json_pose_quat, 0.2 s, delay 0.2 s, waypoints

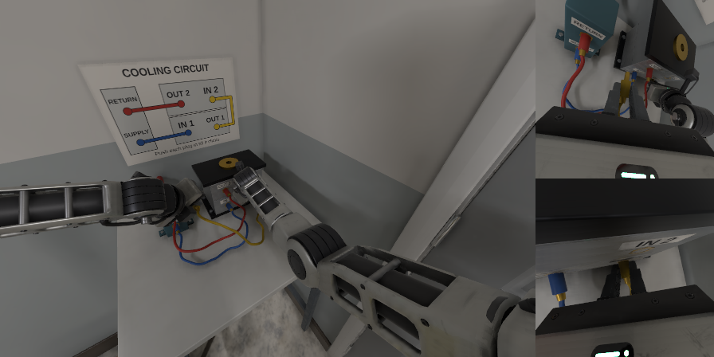R 683 -113 48, 57 -16 -81, 27 -89 37, 17. L 547 72 174, 65 -20 -73, 25 -85 47, 16. Base. Head -15 36. Camera 121 -23 542, 78 -21 -59, -26 -97 0
{"right": {"position": [0.683, -0.113, 0.048], "rotation": [0.141, 0.932, 0.187, 0.275], "gripper": 0.017}, "left": {"position": [0.547, 0.072, 0.174], "rotation": [0.185, 0.907, 0.205, 0.318], "gripper": 0.016}, "base": [0.000, 0.000, 0.000], "head": [-0.261, 0.628]}

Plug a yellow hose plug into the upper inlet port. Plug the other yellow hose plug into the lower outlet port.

{"right": {"position": [0.676, -0.115, 0.048], "rotation": [0.139, 0.929, 0.184, 0.290], "gripper": 0.000}, "left": {"position": [0.549, 0.073, 0.172], "rotation": [0.184, 0.908, 0.207, 0.314], "gripper": 0.000}, "base": [0.000, 0.000, 0.001], "head": [-0.263, 0.628]}
